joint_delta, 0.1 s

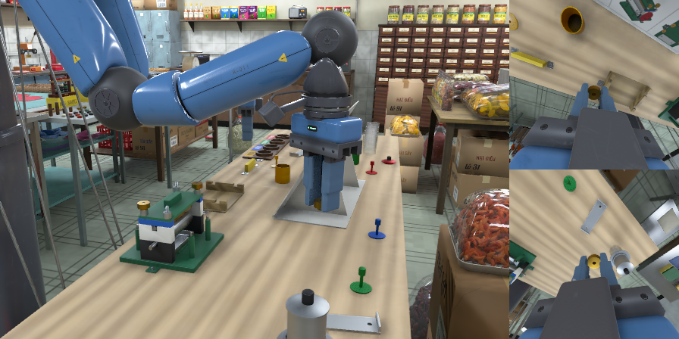R joints 11 26 87 0 -112 -50, 570 -310 1049, 1 -1 -100, 63 -78 1, 23. L joints 30 8 102 0 -110 -33, 426 416 988, 0 0 -100, -5 -100 0, 23. Torso joints 830. Base. Camera 491 -930 1273, -3 96 -28, 100 3 1

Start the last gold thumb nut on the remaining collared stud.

R501500500500500499477 L499499502500499501477 B500500500
